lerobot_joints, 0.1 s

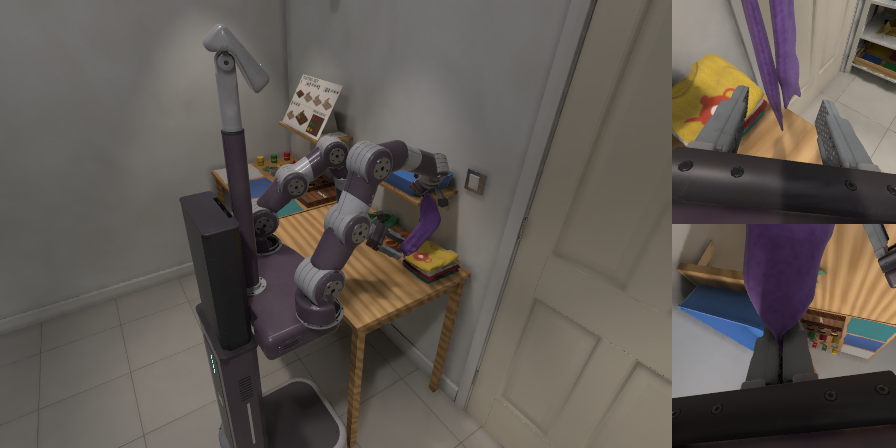R joints -4 32 -23 103 50 46 -118, 565 -28 409, 43 59 -69, -88 11 -46, 7. L joints -11 44 2 127 -39 -60 168, 510 -18 187, 62 -67 -42, -78 -57 -26, 65. Torso joints 684. Base. Camera -328 -836 951, 48 72 -50, 84 -55 2
{"right_j1.pos": -4.3, "right_j2.pos": 32.0, "right_j3.pos": -22.6, "right_j4.pos": 102.6, "right_j5.pos": 50.4, "right_j6.pos": 46.0, "right_j7.pos": -117.8, "right_grip.pos": 8, "left_j1.pos": -10.7, "left_j2.pos": 44.2, "left_j3.pos": 2.0, "left_j4.pos": 126.9, "left_j5.pos": -38.6, "left_j6.pos": -59.9, "left_j7.pos": 168.2, "left_grip.pos": 70, "t1.pos": 683.9, "forward.pos": 0.0, "left.pos": 0.0, "turn_left.pos": 0.0}

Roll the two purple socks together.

{"right_j1.pos": -4.2, "right_j2.pos": 32.1, "right_j3.pos": -22.6, "right_j4.pos": 102.5, "right_j5.pos": 50.4, "right_j6.pos": 46.1, "right_j7.pos": -117.9, "right_grip.pos": 7, "left_j1.pos": -12.3, "left_j2.pos": 45.0, "left_j3.pos": 1.2, "left_j4.pos": 124.8, "left_j5.pos": -37.6, "left_j6.pos": -58.3, "left_j7.pos": 169.2, "left_grip.pos": 70, "t1.pos": 683.9, "forward.pos": 0.1, "left.pos": -0.2, "turn_left.pos": 0.0}
